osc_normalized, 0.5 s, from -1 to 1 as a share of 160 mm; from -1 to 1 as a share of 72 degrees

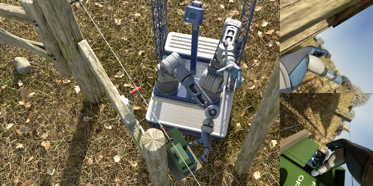R 719 144 937, 64 -63 -45, 70 71 0, 81, tips 12 -9 104, 18 87 105, 3 87 105, -11 87 103. L 494 225 1357, 83 -33 45, -33 -94 -8, 81, tips 13 10 103, 18 -89 104, 3 -89 105, -11 -90 102. Camera 1373 213 2888, -42 -20 -89, -27 96 -9

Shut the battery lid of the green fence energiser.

[0.053, 0.018, 0.638, 0.014, 0.008, 0.002, -0.98, 0.000, 0.021, 0.007, 0.000, 0.000, 0.000, 0.000, 0.000, 0.000, 0.000, 0.000, 0.000, 0.000, -0.001, 0.000, 0.000, 0.000, 0.000, -1.00, 0.000, 0.000, 0.000, 0.000, 0.000, 0.000, 0.000, 0.000, 0.000, 0.000, 0.000, 0.000]
